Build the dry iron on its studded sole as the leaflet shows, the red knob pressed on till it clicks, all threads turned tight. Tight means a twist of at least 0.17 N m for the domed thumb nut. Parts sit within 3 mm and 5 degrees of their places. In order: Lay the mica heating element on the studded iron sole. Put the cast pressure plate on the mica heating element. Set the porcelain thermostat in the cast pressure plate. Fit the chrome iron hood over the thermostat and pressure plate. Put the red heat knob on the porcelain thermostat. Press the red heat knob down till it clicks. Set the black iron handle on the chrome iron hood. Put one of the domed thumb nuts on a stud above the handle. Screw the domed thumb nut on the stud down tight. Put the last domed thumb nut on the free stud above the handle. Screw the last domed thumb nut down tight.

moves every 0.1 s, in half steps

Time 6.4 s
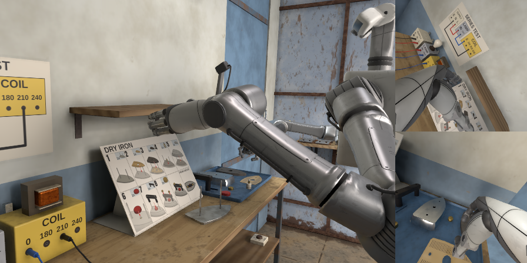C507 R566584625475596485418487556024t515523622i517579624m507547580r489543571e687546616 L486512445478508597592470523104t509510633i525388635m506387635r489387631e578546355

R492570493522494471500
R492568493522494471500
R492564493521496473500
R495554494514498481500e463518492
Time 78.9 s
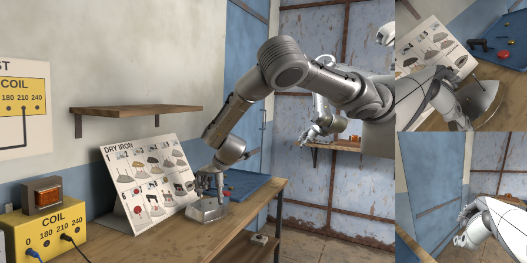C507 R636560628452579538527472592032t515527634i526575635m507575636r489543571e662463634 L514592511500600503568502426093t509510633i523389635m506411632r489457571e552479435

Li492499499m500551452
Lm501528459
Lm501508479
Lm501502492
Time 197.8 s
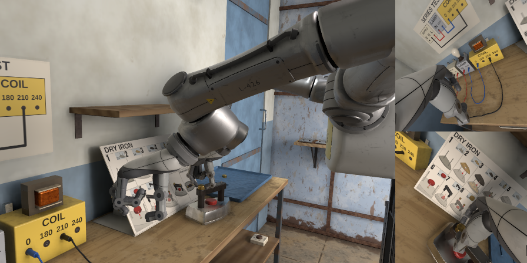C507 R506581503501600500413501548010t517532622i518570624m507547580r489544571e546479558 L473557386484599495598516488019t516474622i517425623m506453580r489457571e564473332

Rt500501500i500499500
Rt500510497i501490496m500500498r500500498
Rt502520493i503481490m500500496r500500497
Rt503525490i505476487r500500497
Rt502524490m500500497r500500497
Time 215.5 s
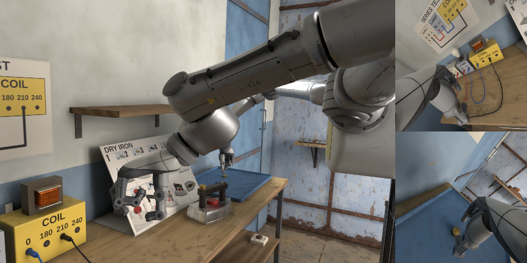C507 R538600630500600500538500592022t515524622i517577624m507547580r489544571e590489613 L473557386484599495598516488019t516474622i517425623m506453580r489457571e565474332

hold
R503500499
R503510499
R504520501
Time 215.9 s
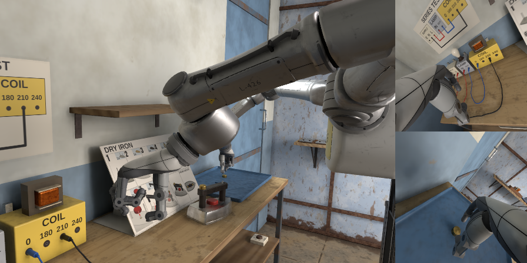C507 R538602630500600500538500592022t515524622i517577624m507547580r489544571e589490613 L473557386484599495598516488019t516474622i517425623m506453580r489457571e565474332

R504526501
R504526501
R502522501
R502516501
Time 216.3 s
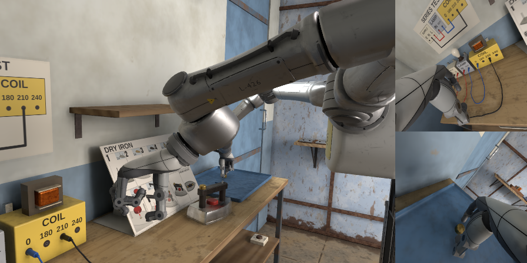C507 R538607630500600500538500592022t515524622i517577624m507547580r489544571e588494612 L473557386484599495598516488019t516474622i517425623m506453580r489457571e565474332

hold
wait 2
Rt500502500i500498500
Rt501505500i501495500
hold
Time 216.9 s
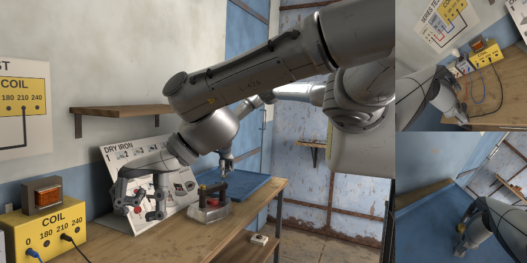C507 R538608630500600500538500592019t516526622i517575624m507547580r489544571e588494612 L473557386484599495598516488019t516474622i517425623m506453580r489457571e565474332

Rt501505500i501495500
Rt501505500i500495500
Rt501505500i500495500
Rt500502500i500498500
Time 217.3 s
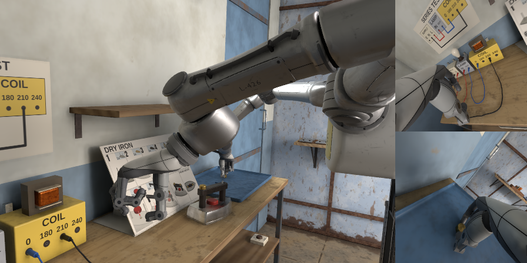C507 R538608630500600500538500592011t517531622i518570624m507547580r489544571e588494612 L473557386484599495598516488019t516474622i517425623m506453580r489457571e565474332

Rt500503499i500497499m500500499
Rt500506498i501494497m500500497r500500497
Rt501509497i502491496m500500496
Rt500508498r500500497
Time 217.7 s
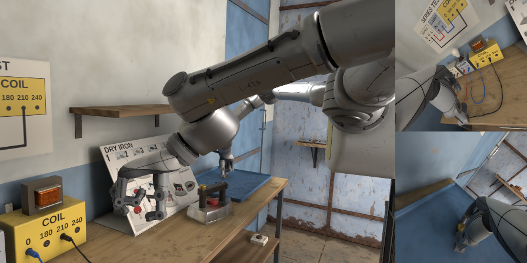C507 R538608630500600500538500592009t517533622i519569623m507547577r489544568e588495612 L473557386484599495598516488019t516474622i517425623m506453580r489457571e565474332

R503486499t500509498m500500497r500500497
R503470499t500507498i500493498m500500497r500500497e499476497
R502446494500498500500t500504499i500496499m500500497r500500497e506460500
R499428483500496500500t500503499i500497499m500500497r500501497
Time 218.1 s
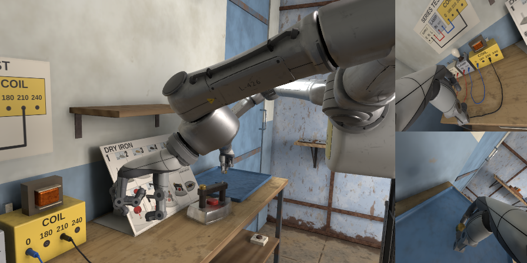C507 R538600629500600500537500593009t517533622i518569624m507547573r489544565e589489612 L473557386484599495598516488019t516474622i517425623m506453580r489457571e565473332

R497424455498486499500t500504499i501496498m500500497
R494430427498478499500t500505499i501495498m500501497r500501498
R491442409500474500500t500506499i501494498r500501498
R491450403501472498500t500507498i501493498m500501498r500501498
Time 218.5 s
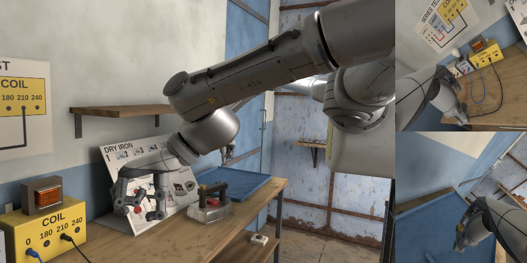C507 R537586614499600500522500598010t517532622i518569623m507548570r489546562e591478611 L473557386484599495598516488019t516474622i517425623m506453580r489457571e565474332

R490454398501470498500t500508497i501492497
R490456398498470499500t500509497i501491497r500501499e471464472
R490462398498470499500t500508498m500500499
R491466396498468499500t500508498
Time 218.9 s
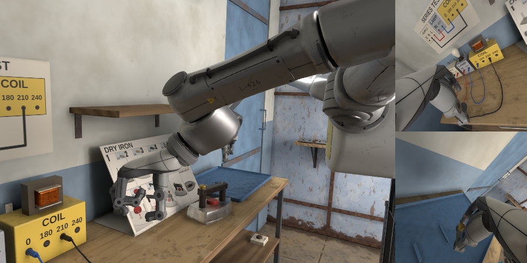C507 R534578592500600500500500600009t517533622i518568624m507548568r489547561e585470606 L473557386484599495598516488019t516474622i517425623m506453580r489457571e564473332

R490470394500468500500t500508498
R490472394500468500500t500507498i501493497
R490478394498468499500t500506498i501494497
R491482394498468499500t500503499i501497499
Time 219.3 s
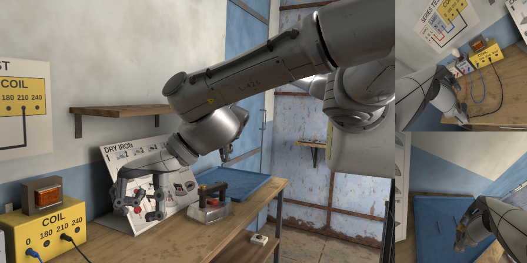C507 R531572569500600500476499597010t517533622i518569623m507548568r489547561e577466598 L473557385484599495598516488019t516474622i517425623m506453580r489457571e564473332

R490486392498468499500t500503499m500500501r500499501e447486443
R490488392498468499500t500504499m500500502
R490490392500466500500t500504499r500499502
R490494392500466500500t500504499i500496498m500500502
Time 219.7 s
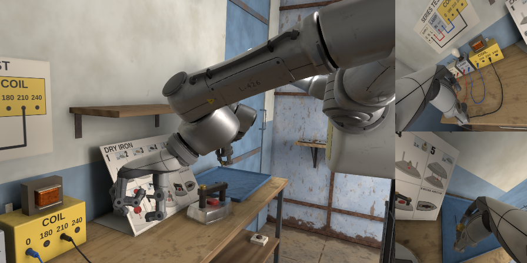C507 R529570546500600501453499588010t517532622i519569624m507548570r489546562e565464585 L473557385484599495598516488019t516474622i517425623m506453580r489457571e565474332

R490498392498468499500t500504499
R490500394498468499500t500505499i501495498
R493506403498470499500t500504499i501496499
R494514418497474501500t500505499i501495499m500500499
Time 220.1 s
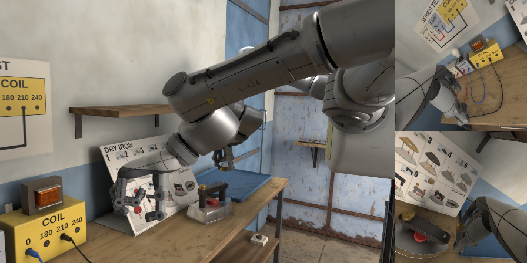C507 R526571524501600501435500576010t517532622i519569624m507548571r489545563e555465571 L473557385484599495598516488019t516474622i517425623m506453580r489457571e565474332

R499524451t500506498i501494498r500501499
R501530484499494502500t500507498i501493497m500500498r500501498
R502520501t500506499i501494498m500500498
Rt500504499i500497499m500500499
